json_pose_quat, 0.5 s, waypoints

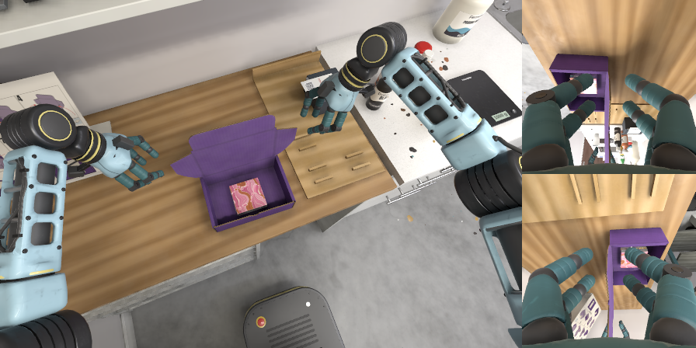R 621 -170 1108, 3 37 -93, -100 5 -1, 34, tips 19 -25 131, 19 25 131, -19 25 131, -19 -26 131. L 621 238 1108, 3 -37 -93, 100 6 1, 34, tips 19 25 131, 19 -25 131, -19 -25 131, -19 25 131. Base. Camera 316 75 1638, 36 -13 -92, -31 -95 1
{"right": {"position": [0.621, -0.170, 1.108], "rotation": [0.142, -0.676, 0.711, 0.129], "gripper": 0.034, "thumb": [0.019, -0.025, 0.131], "index": [0.019, 0.025, 0.131], "middle": [-0.019, 0.025, 0.131], "ring": [-0.019, -0.026, 0.131]}, "left": {"position": [0.621, 0.238, 1.108], "rotation": [0.141, 0.675, 0.713, -0.127], "gripper": 0.034, "thumb": [0.019, 0.025, 0.131], "index": [0.019, -0.025, 0.131], "middle": [-0.019, -0.025, 0.131], "ring": [-0.019, 0.025, 0.131]}, "base": [0.000, 0.000, 0.000]}

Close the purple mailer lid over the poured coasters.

{"right": {"position": [0.623, -0.123, 1.084], "rotation": [0.133, -0.675, 0.712, 0.136], "gripper": 0.035, "thumb": [0.019, -0.026, 0.131], "index": [0.019, 0.026, 0.132], "middle": [-0.019, 0.025, 0.132], "ring": [-0.019, -0.025, 0.132]}, "left": {"position": [0.623, 0.191, 1.085], "rotation": [0.136, 0.674, 0.713, -0.133], "gripper": 0.035, "thumb": [0.019, 0.026, 0.132], "index": [0.019, -0.025, 0.132], "ring": [-0.019, 0.026, 0.132]}}
